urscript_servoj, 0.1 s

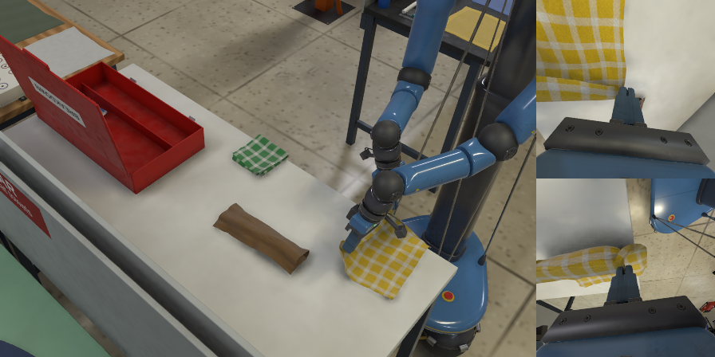R joints -18 -2 104 17 -93 -70, 421 -38 107, 5 32 -95, -100 0 -5, 3. L joints -24 29 61 2 -72 -66, 625 -32 108, 28 -15 -95, 96 3 28, 2. Torso joints 827. Base. Camera 1457 400 1305, -52 -46 -72, -68 74 3
servoj([-0.3116, -0.0265, 1.8094, 0.2962, -1.6254, -1.2271]) # right
rq_move(247) # right
servoj([-0.4162, 0.5140, 1.0676, 0.0298, -1.2597, -1.1511]) # left
rq_move(250) # left
set_torso([0.827])
set_base([0.000, 0.000, 0.0000])

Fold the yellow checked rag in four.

servoj([-0.3277, -0.0220, 1.8123, 0.2871, -1.6350, -1.2185]) # right
rq_move(241) # right
servoj([-0.4058, 0.5038, 1.0892, 0.0392, -1.2688, -1.1524]) # left
rq_move(252) # left
set_base([0.000, 0.000, 0.0001])
